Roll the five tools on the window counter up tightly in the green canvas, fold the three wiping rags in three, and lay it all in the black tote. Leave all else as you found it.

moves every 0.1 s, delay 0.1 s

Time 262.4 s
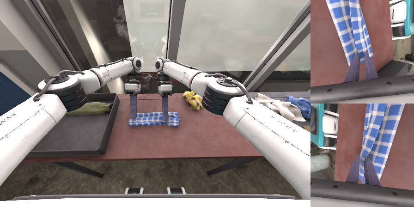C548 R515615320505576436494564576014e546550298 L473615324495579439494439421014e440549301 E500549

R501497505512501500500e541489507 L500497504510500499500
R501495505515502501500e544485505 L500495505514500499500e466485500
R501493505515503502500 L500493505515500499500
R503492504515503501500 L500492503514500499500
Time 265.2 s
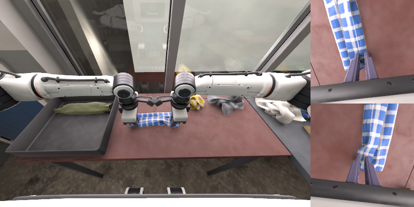C548 R524618317500600509499491600014e596541292 L478618316500600509501509400014e405540293 E500549

R500502500500500500505 L500502500500500500505
R500502501499500500500 L499502501499500500500
R500502503498500500511 L499502503498500500511
R500503504497500500500 L500502504498500500500
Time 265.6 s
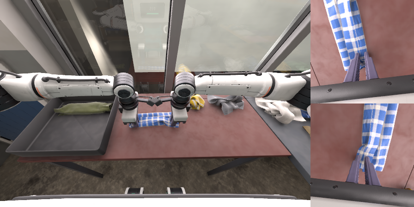C548 R524618318500600508499492600014e596541293 L478618317500600508501508400014e405540294 E500549

R500503504498500500517 L500502504498500500517
R500502504498500500500 L500502503498500500500
R501502503 L499502503
R501503503 L499502503499500500500
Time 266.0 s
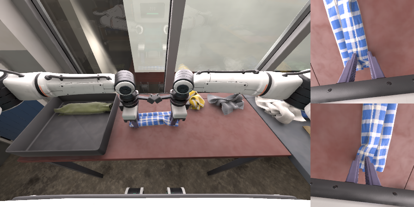C548 R524618319500600505499495600026e595541293 L478618318500600506501506400031e406540294 E500549

hold
hold
hold
R500496501
R500490501
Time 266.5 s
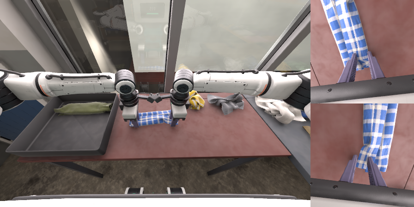C548 R524618320500600505499495600031e595541293 L478618319500600505501505400031e406540294 E500549

R500488502
R500491502500500500491
R501494504501500500500
R501497505503500500483
